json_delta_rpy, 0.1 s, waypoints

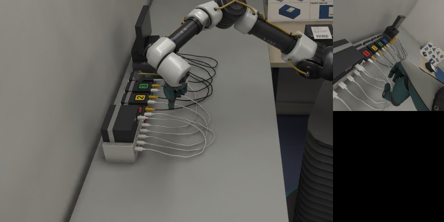R 374 -550 1009, 2 -3 -100, -87 -49 -1, 7, tips 17 31 106, 18 63 108, 6 44 74, -10 40 66, -22 39 59. Base. Camera 1288 -7 1815, -67 -41 -62, -47 88 -8

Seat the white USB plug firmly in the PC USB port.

{"arm": {"position": {"x": -14.6, "y": 48.8, "z": 20.0}, "rotation": {"roll": 0.0, "pitch": 0.0, "yaw": 9.6}, "thumb": {"thumb_x": -0.9, "thumb_y": -0.1, "thumb_z": 0.6}, "index": {"index_x": -0.5, "index_y": 0.5, "index_z": 0.0}, "middle": {"middle_x": 0.0, "middle_y": 0.2, "middle_z": 0.3}, "ring": {"ring_x": 0.0, "ring_y": 0.0, "ring_z": -0.4}, "little": {"little_x": 0.3, "little_y": 0.1, "little_z": -1.4}}}
